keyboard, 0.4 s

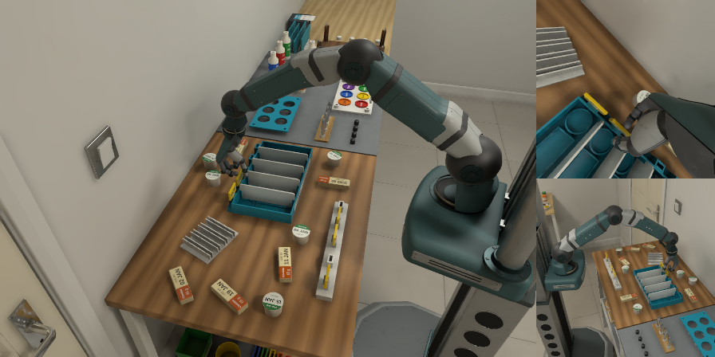R -90 800 946, 50 86 -12, -83 51 22, 3, tips 16 34 124, 18 59 108, 6 44 74. Base. Camera 866, -1 65 76, 100 1 0

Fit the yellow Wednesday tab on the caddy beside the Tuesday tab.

> d31 r27 s52 l1 z14 thumb 0 -4 -17
